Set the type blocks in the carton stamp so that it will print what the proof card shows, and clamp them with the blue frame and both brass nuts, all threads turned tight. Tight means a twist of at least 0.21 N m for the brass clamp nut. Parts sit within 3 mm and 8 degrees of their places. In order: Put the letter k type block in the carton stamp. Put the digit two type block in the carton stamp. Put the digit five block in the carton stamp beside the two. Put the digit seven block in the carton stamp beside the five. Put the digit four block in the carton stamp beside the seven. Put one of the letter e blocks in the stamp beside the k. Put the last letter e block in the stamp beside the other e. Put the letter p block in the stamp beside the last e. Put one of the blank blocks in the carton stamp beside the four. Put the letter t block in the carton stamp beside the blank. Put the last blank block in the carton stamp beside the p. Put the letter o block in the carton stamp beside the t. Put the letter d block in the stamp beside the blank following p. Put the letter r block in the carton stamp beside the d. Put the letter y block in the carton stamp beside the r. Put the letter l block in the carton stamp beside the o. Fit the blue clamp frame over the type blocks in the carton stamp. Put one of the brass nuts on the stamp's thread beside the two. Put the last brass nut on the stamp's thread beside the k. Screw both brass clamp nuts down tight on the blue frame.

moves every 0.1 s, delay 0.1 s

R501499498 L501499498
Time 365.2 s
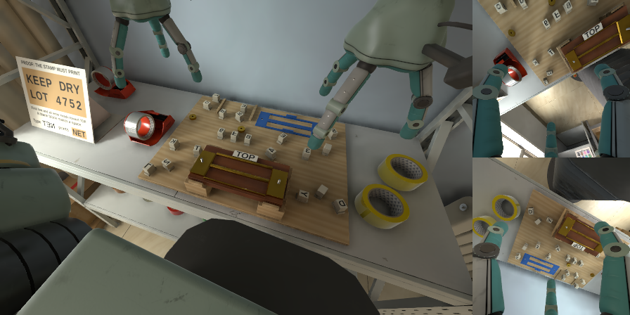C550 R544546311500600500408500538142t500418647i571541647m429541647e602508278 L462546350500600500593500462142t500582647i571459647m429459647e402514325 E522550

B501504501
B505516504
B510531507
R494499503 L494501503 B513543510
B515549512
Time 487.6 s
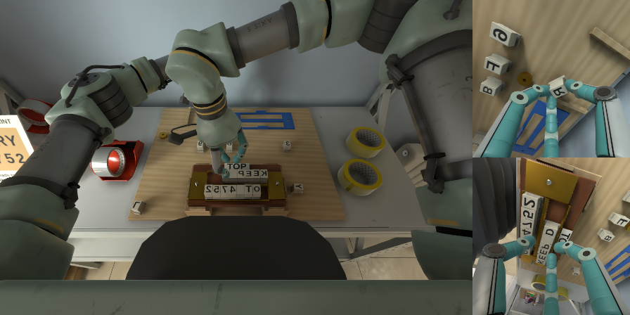C554 R497596319519598489533504594027t500463647i511507647m489507646e553518323 L482618380500600500417500555018t500533646i508495647m491495647e433558328 E500554

R523499497504551502500 L503478474500542500500
R522500497504551501500 L503483472500547500500
R520500497504551500500 L503487472500549501500
R520501497504551499500 L502489474500549501500
R519501497504551499500 L502491475500549500500
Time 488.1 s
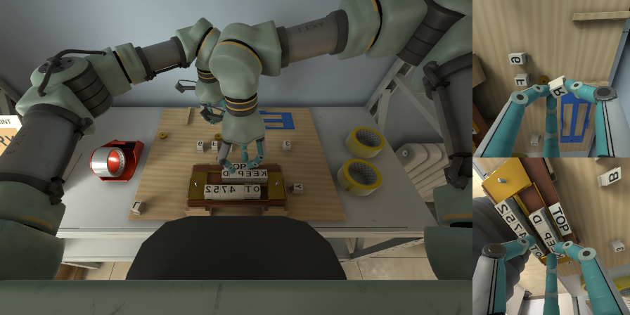C554 R506596318506599486588501548027t500463647i511507647m489507646e571524323 L483610371500600500460500592018t500533646i508495647m491495647e427551327 E500554

R519501497504551498500 L502491476499549500500
R518500496504551498500 L503492476499549500500e493493498
R518500496504551497500 L503491477500549500500
R518501497503551497500 L502492478500549500500
R517501497503551496500 L502492478500549500500
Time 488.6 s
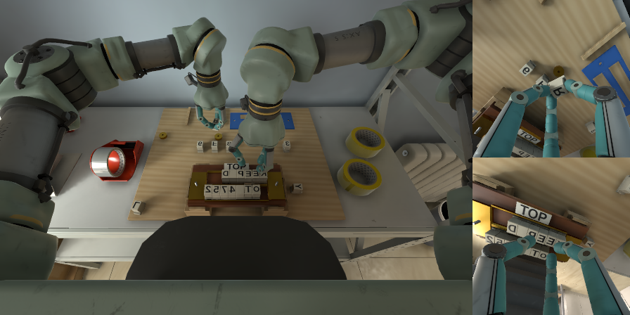C554 R514597318499599489597498477027t500463647i511507647m489507646e583528320 L483607361500600500530500595018t500533646i508495647m491495647e422546326 E500554

R517501497502551496500 L502492478500549500500
R517501497501551496500 L502492479499549500500
R517501497501551496500 L502492479499549500500
R517501497500551495500 L502493479500549500500
R517500497500551495500 L502493479500549500500
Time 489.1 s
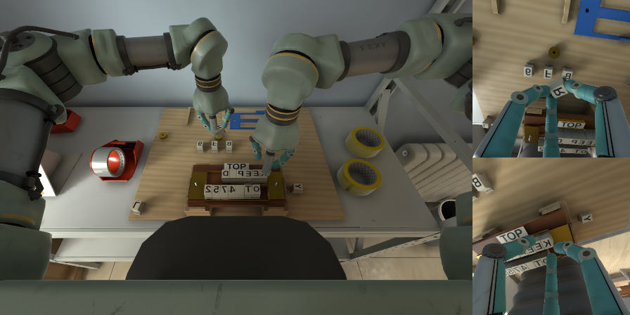C554 R521598317498600493556495417027t500463647i511507647m489507646e592531318 L484604353500600500585500553018t500533646i508495647m491495647e420541325 E500554

R517501497499551495500 L501492478500549500500
R517501497498550496500 L502492478500549500500
R518502498497550496500 L502492478500549500500
R518503497497551497500 L502493478500549500500
R518505497497551497500 L502492478500549500500
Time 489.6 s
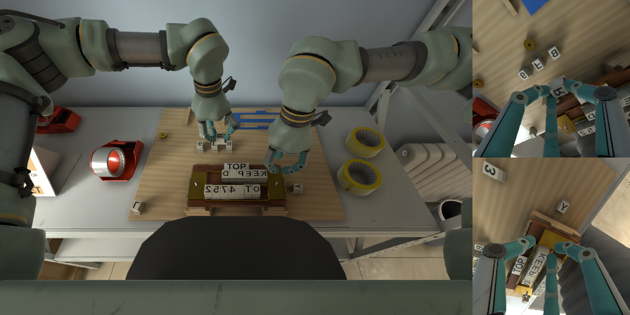C554 R528599316499600492486492401027t500463647i511507647m489507646e598536315 L485601344500600501599500485018t500533646i508495647m491495647e418535324 E500554

R518507497496551497500 L502491477500549500500
R518509498496551498500 L502491475499549500500
R517512498496551498500 L502491474499549500500e500491498
R516515497496551499500 L503492473500549500500
R514519497495550500500 L503492471500549500500
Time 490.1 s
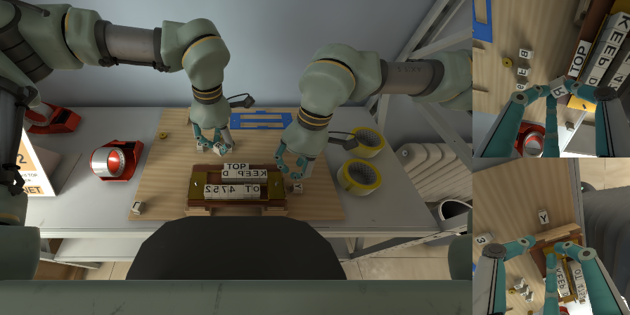C554 R536602316495599488423489437027t500463647i511507647m489507646e608544310 L486598335500600500565500424018t500533646i508495647m491495647e417529323 E500554

R511521497496547501500 L502494470500546500500
R509522498496542501500 L502496470500540500500
R505522499498532500500 L502501475500530500500
R503520499498521500500 L501506480499519500500
R500513499499511500500 L500507488499510500500
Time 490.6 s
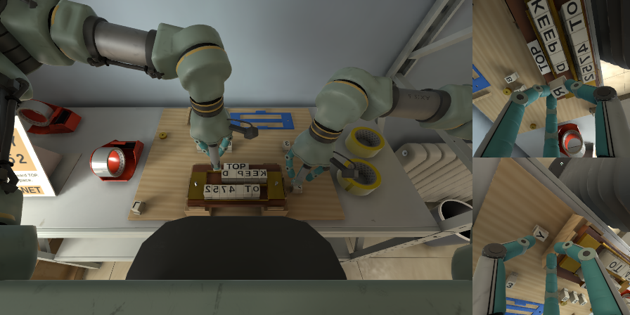C554 R540611315487598488401486497027t500463647i511507647m489507646e616555303 L487596323500600500508500400018t500533646i508495647m491495647e418526322 E500554

hold
hold
hold
hold
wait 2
R498499499 L498499499
